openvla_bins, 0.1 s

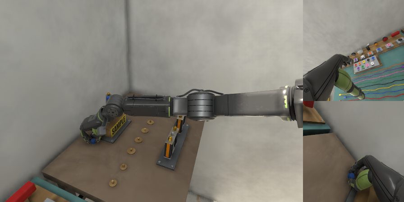R -248 163 736, -8 78 63, -99 -14 5, 14, tips 15 30 124, 24 58 126, 6 60 125, -10 40 66, -21 39 59. L -141 224 -58, -3 85 52, 99 10 -11, 96, tips 15 12 123, 21 -106 124, 4 -106 125, -13 -107 122, -28 -104 102. Base. Camera 547, 3 -85 -52

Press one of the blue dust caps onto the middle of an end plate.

128 128 128 128 128 128 1 128 125 129 128 129 128 128 130 129 128 128 128 128 128 128 128 128 128 128 128 128 255 128 128 128 128 128 128 128 128 128 128 128 128 128 128 128 128 128 128
